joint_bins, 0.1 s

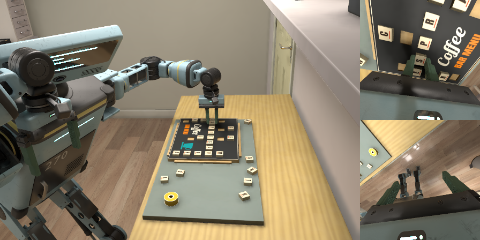R joints 163 50 -87 114 -51 109 -109, 368 -227 1136, 0 0 -100, 0 -100 0, 110. L joints 113 93 -84 100 90 -88 -63, 397 576 852, 0 -1 -100, -94 -35 0, 26. Torso joints 340. Base. Camera 929 -628 1505, -45 78 -44, 88 47 -7

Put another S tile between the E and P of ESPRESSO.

128 128 128 128 128 128 128 255 127 128 127 128 128 129 128 0 128 128 128 128
